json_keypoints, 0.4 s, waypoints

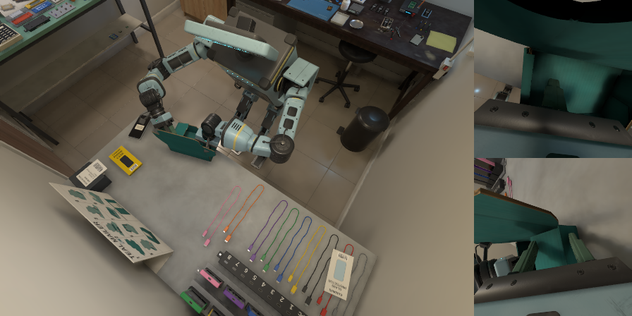R 583 -102 925, 26 69 -68, 27 -73 -63, 62. L 505 35 866, 19 -17 -97, 32 -92 23, 0. Base. Camera 840 504 1883, -34 -27 -90, -61 79 -1
{"right": {"points": [551.9, -183.9, 1006.6, 572.0, -71.9, 950.8, 594.0, -131.2, 899.3]}, "left": {"points": [482.5, 56.1, 982.0, 508.2, 26.3, 868.2, 501.7, 44.7, 863.7]}, "base": [0.0, 0.0, 0.000]}

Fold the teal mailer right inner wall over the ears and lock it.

{"right": {"points": [540.6, -150.7, 1009.0, 569.1, -61.9, 924.8, 592.8, -127.0, 897.2]}, "left": {"points": [482.1, 54.5, 974.2, 507.0, 24.8, 860.2, 500.5, 43.5, 855.7]}}
